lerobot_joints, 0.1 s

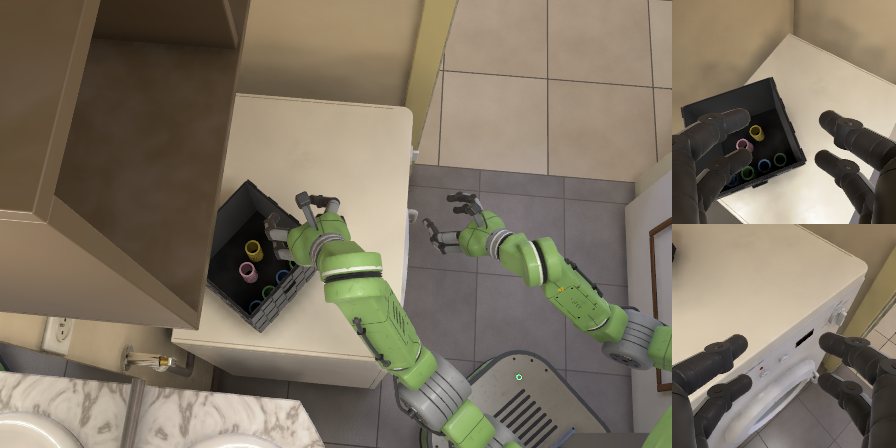R joints -24 -29 67 94 135 99 -107, 551 -58 946, 77 7 -64, 9 -100 0, 55, tips 18 -36 147, 18 35 147, -18 36 147, -18 -36 146. L joints 6 33 79 38 137 139 -155, 664 216 1201, 66 -10 -75, -20 -98 -5, 54, tips 18 35 146, 18 -35 146, -18 -35 147, -18 35 146. Torso joints 602. Camera 360 377 2234, 24 -19 -95, -64 -77 -1
{"right_j1.pos": -23.7, "right_j2.pos": -29.3, "right_j3.pos": 67.2, "right_j4.pos": 93.8, "right_j5.pos": 135.3, "right_j6.pos": 99.4, "right_j7.pos": -106.7, "right_grip.pos": 44, "right_thumb_x.pos": 18.4, "right_thumb_y.pos": -35.8, "right_thumb_z.pos": 146.8, "right_index_x.pos": 18.4, "right_index_y.pos": 35.5, "right_index_z.pos": 146.6, "right_middle_x.pos": -18.4, "right_middle_y.pos": 36.3, "right_middle_z.pos": 146.7, "right_ring_x.pos": -18.4, "right_ring_y.pos": -35.7, "right_ring_z.pos": 146.3, "left_j1.pos": 5.8, "left_j2.pos": 33.1, "left_j3.pos": 79.0, "left_j4.pos": 37.7, "left_j5.pos": 136.6, "left_j6.pos": 139.3, "left_j7.pos": -155.3, "left_grip.pos": 43, "left_thumb_x.pos": 18.4, "left_thumb_y.pos": 34.8, "left_thumb_z.pos": 146.4, "left_index_x.pos": 18.4, "left_index_y.pos": -34.8, "left_index_z.pos": 146.2, "left_middle_x.pos": -18.4, "left_middle_y.pos": -35.0, "left_middle_z.pos": 146.7, "left_ring_x.pos": -18.4, "left_ring_y.pos": 34.8, "left_ring_z.pos": 146.5, "t1.pos": 602.0}

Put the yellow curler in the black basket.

{"done": true}
